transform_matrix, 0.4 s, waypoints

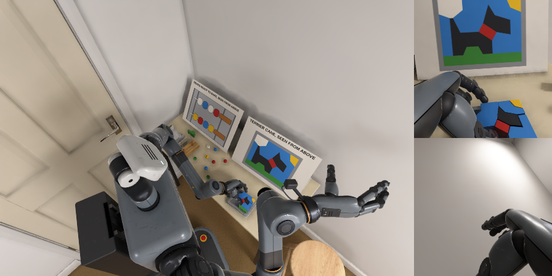R 560 -206 674, 89 44 -13, 46 -86 23, 96, tips 17 -13 122, 29 106 123, 6 107 125, -18 107 121. L 419 93 46, 29 -46 -84, -80 -60 5, 30, tips 16 -15 123, 26 -77 125, 6 -45 71, -13 -40 65. Base. Camera 157 -317 1249, 17 56 -81, 91 -40 -9
right matrix: 0.007 0.457 0.889 0.560 0.265 -0.858 0.439 -0.206 0.964 0.233 -0.128 0.674; gripper: 0.096; thumb: 0.017 -0.013 0.122; index: 0.029 0.106 0.123; middle: 0.006 0.107 0.125; ring: -0.018 0.107 0.121
left matrix: 0.525 -0.800 0.290 0.419 -0.656 -0.598 -0.461 0.093 0.542 0.052 -0.839 0.046; gripper: 0.030; thumb: 0.016 -0.015 0.123; index: 0.026 -0.077 0.125; middle: 0.006 -0.045 0.071; ring: -0.013 -0.040 0.065
base: 0.000 0.000 0.000

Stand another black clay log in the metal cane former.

right matrix: 0.007 0.457 0.889 0.560 0.265 -0.858 0.439 -0.206 0.964 0.233 -0.127 0.674
left matrix: 0.520 -0.805 0.285 0.421 -0.664 -0.591 -0.457 0.092 0.537 0.049 -0.842 0.073; thumb: 0.017 -0.015 0.123; index: 0.026 -0.078 0.125; middle: 0.006 -0.044 0.074; ring: -0.013 -0.040 0.066
